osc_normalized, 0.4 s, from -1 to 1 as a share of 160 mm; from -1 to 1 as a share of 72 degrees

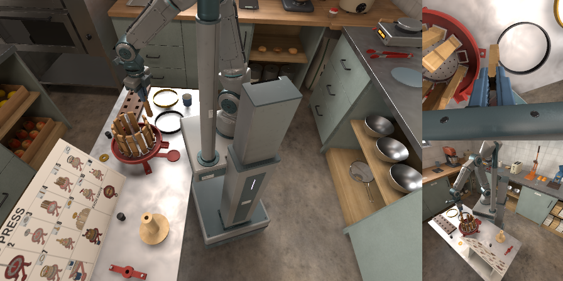R 227 348 231, 1 0 -100, 78 -63 0, 8. Base. Camera -516 276 840, 58 -18 -80, -28 -96 1

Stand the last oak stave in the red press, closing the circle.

[-0.366, 0.205, -0.001, -0.004, 0.004, 0.027, 1.00, 0.000, 0.000, 0.000]
